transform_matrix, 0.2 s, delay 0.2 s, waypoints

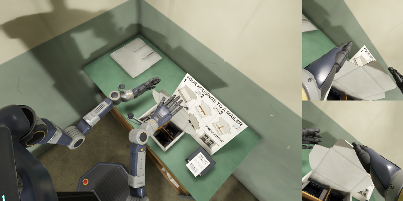R 596 4 1054, 59 5 -81, 81 7 59, 28, tips 55 104 75, 26 141 100, 4 153 102, -18 144 98, -40 123 85. L 643 135 1025, 47 -88 -3, -88 -47 5, 28, tips 56 -104 74, 27 -143 97, 5 -150 106, -17 -145 98, -40 -121 88. Base. Camera 275 -213 1906, 32 33 -89, 75 -66 2
right matrix: -0.086 0.806 0.585 0.596 0.996 0.071 0.050 0.004 -0.001 0.587 -0.809 1.054; gripper: 0.028; thumb: 0.055 0.104 0.075; index: 0.026 0.141 0.100; middle: 0.004 0.153 0.102; ring: -0.018 0.144 0.098; little: -0.040 0.123 0.085
left matrix: 0.057 -0.881 0.469 0.643 0.000 -0.470 -0.883 0.135 0.998 0.050 -0.026 1.025; gripper: 0.028; thumb: 0.056 -0.104 0.074; index: 0.027 -0.143 0.097; middle: 0.005 -0.150 0.106; ring: -0.017 -0.145 0.098; little: -0.040 -0.121 0.088
base: 0.000 0.000 0.000

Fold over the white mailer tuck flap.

right matrix: -0.086 0.807 0.585 0.596 0.996 0.071 0.050 0.005 -0.001 0.587 -0.810 1.050; gripper: 0.029; thumb: 0.056 0.104 0.074; index: 0.027 0.144 0.096; middle: 0.005 0.153 0.102
left matrix: 0.057 -0.881 0.469 0.643 0.001 -0.470 -0.883 0.135 0.998 0.051 -0.026 1.025; thumb: 0.057 -0.104 0.074; index: 0.027 -0.143 0.096; middle: 0.004 -0.153 0.102; little: -0.040 -0.123 0.085
